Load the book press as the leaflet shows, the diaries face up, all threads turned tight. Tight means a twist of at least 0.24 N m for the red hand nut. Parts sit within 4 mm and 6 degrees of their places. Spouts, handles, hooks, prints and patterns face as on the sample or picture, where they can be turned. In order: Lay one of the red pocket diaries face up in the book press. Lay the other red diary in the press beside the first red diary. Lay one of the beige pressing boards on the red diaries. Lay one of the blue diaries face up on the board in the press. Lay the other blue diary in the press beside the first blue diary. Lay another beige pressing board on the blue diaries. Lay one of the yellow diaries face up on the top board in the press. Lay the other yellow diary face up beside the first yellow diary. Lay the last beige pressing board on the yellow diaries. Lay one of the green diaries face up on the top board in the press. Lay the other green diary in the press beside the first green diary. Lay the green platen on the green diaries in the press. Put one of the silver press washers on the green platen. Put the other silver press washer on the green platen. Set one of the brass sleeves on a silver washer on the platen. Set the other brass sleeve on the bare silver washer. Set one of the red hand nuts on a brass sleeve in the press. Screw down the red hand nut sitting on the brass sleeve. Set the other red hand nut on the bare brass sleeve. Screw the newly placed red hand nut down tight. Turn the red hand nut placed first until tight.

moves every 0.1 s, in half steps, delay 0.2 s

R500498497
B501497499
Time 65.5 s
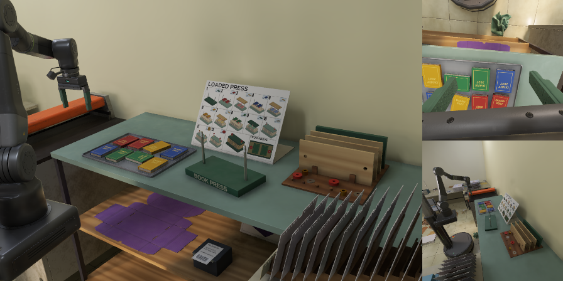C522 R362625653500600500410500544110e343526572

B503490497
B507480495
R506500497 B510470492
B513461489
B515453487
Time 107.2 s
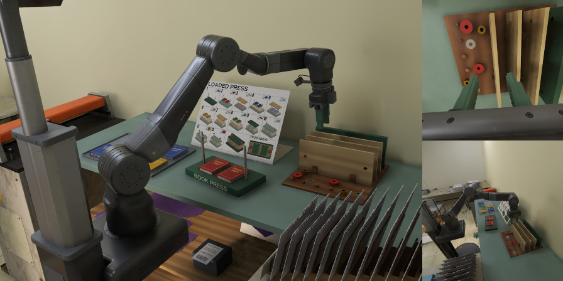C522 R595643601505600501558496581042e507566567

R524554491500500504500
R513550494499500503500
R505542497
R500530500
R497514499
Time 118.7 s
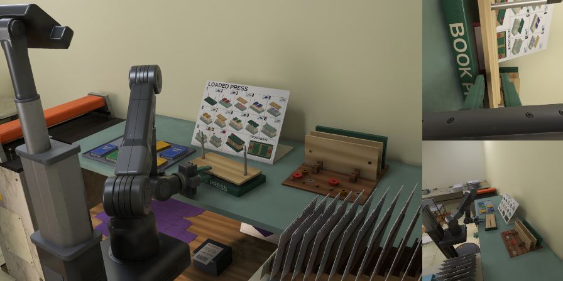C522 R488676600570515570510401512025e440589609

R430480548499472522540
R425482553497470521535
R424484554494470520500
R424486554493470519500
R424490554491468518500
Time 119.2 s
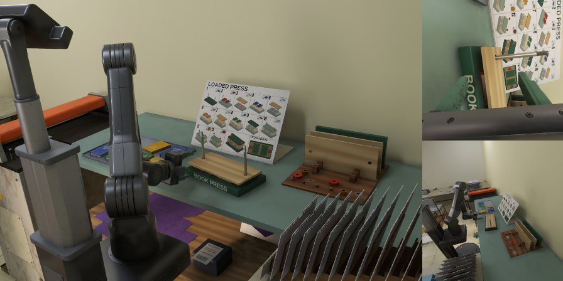C522 R467671613545531584526406522089e425562581

R424492554489466514500
R423492552485466511500
R424494549484468508500
R429496547482468504500
R431498546480468500500
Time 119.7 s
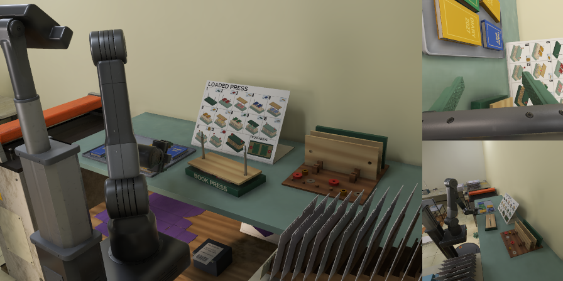C522 R445669628514545588527413541089e425551560

R433498545481468498500
R435500541480468494500
R439500540481470491500
R440500537481470491500
R440502537480470490500
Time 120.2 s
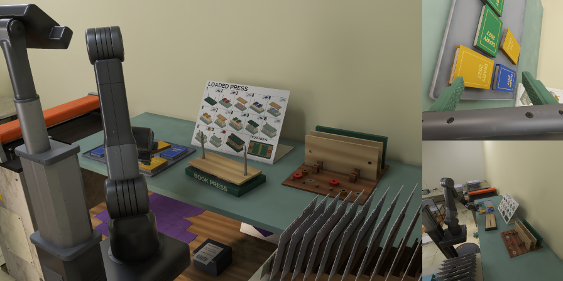C522 R427669640491561579508422562089e425549554

R444502535481472487500
R445502533482474484500
R445502533482474484500
R445502533481474483500
R445502533483474482500
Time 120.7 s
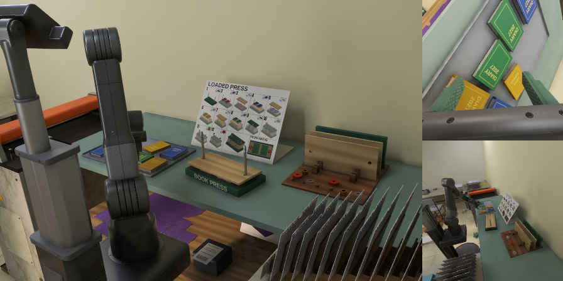C522 R411670650482577562481436574089e421551558

R447504534484474481500
R447502534484476479500
R448502535483478477500
R448504535484478476500
R447504538484478476500
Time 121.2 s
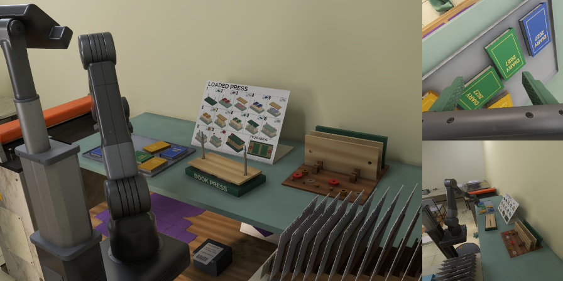C522 R398671659485588545454453576089e416554565

R445502539486478476500
R444504542486480476500
R442504545487480473500
R435504550489482472500
R432506552491484471500
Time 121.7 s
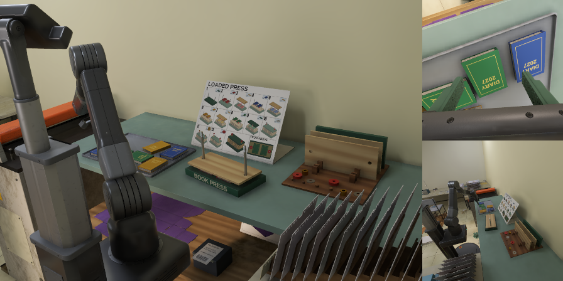C522 R382672670500595530431478569089e404563577

R440518550490486478500
R454530544490488487500
R478534528493492494500
R494530511
R502514504
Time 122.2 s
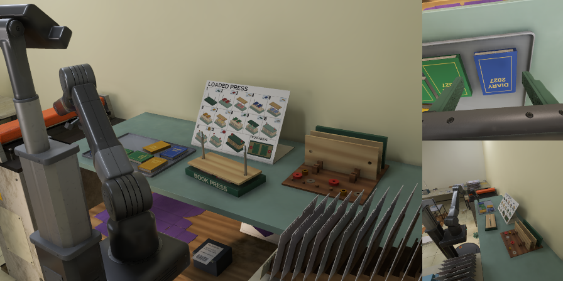C522 R366679684516597520420501559089e388584593

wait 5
R501498497
hold
hold
R504512503
R507524506
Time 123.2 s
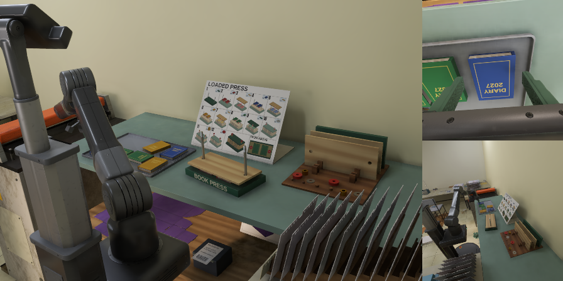C522 R367681685516597521419500559089e387585594

R508532507
R507528506
R504518503
hold
hold
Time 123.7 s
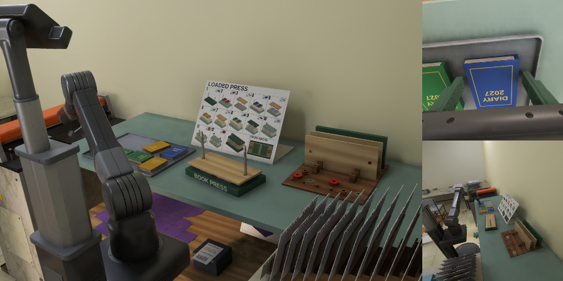C522 R368688687516597521419500559089e387589597

R501498497500498500460
R501498497500500500460
R501498497500500500460
R501498497500500500460
R501498497500500500490
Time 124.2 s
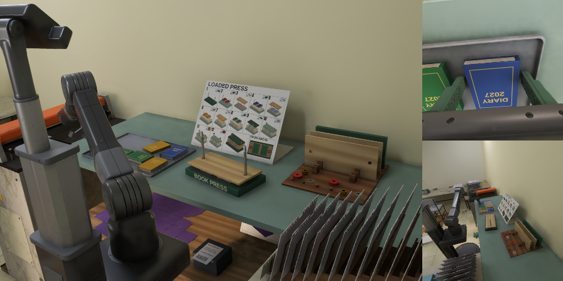C522 R368688687516597521419500559075e387589597

R501498497500500500490
R501498497500500500490
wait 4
R500484500
R501468497
R509446491
R521434479
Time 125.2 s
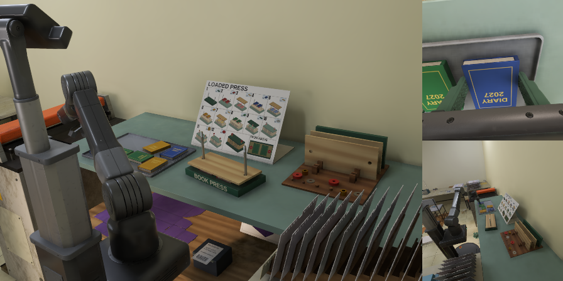C522 R368686687516597521419501559073e387589597

R545436459500502500500
R565448441
R575454434500504500500
R577458433
R578460430500504500500
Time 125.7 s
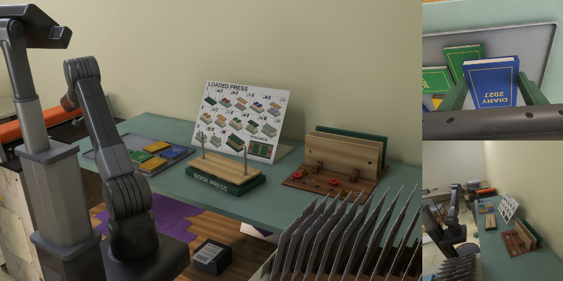C522 R381670675516597521420500560073e397571585

R578462430
R579462434499504498500
R579464434
R579464434499504498500
R582466435
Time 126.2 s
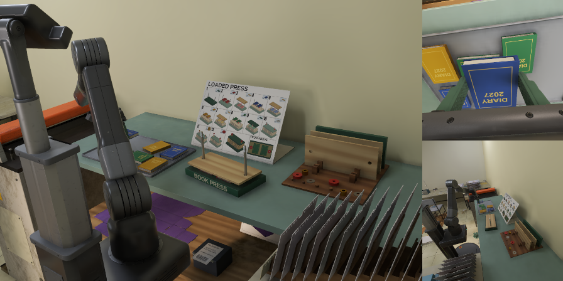C522 R403660657516597520422500562073e411556567

R583468437500504500500
R585468436
R586470438499504498500
R586472439
R587472441500502500500
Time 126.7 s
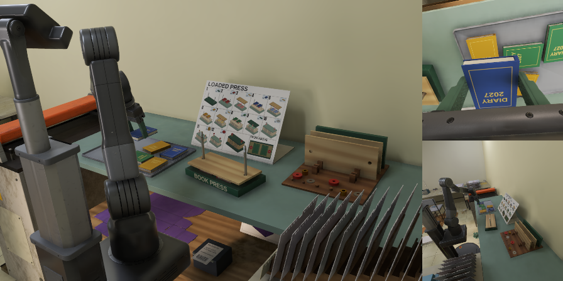C522 R426651639517596520424500565073e424548549

R590474442500504500500
R593476443
R592478446499504498500
R592482446499504498500
R594484447499504498500
